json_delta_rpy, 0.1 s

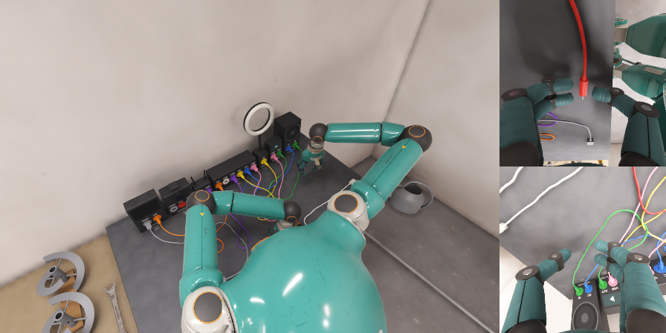R 381 -402 145, 13 -6 -99, 41 91 0, 34, tips 0 -26 146, 12 25 147, -12 25 146. L 225 -104 17, 4 18 -98, -97 24 0, 24, tips 0 21 129, 12 -20 131, -12 -20 130. Base. Camera -147 216 994, 60 -36 -72, -56 -82 -6

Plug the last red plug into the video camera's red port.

{"left": {"position": {"x": 0.2, "y": 0.0, "z": -4.8}, "grip": 0.12, "thumb": {"thumb_x": 0.0, "thumb_y": -2.6, "thumb_z": -0.1}, "index": {"index_x": 0.0, "index_y": 2.6, "index_z": -0.1}, "middle": {"middle_x": 0.0, "middle_y": 2.6, "middle_z": -0.1}}}
